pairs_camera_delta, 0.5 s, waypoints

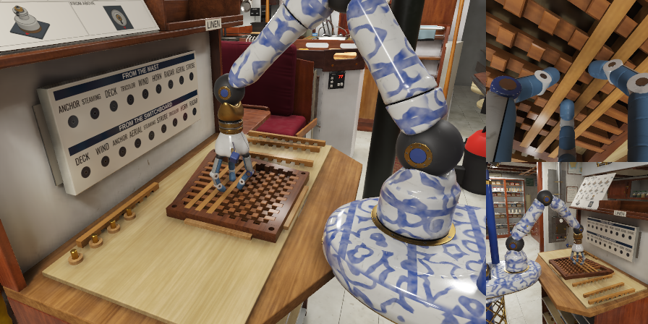R -25 56 908, 3 90 43, -91 -15 38, 41, tips 0 -18 147, 29 18 148, -30 17 147. Base. Camera 487, -2 -90 -43

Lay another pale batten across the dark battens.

position x=+19 y=-37 z=+30 rotation rx=-0.2 ry=-9.0 rz=-4.2 grip=+2 thumb thumb_x=+0 thumb_y=+0 thumb_z=+0 index index_x=+1 index_y=+2 index_z=-1 middle middle_x=+0 middle_y=+0 middle_z=+0 | base forward=+0 left=+0 turn_left=+0.0
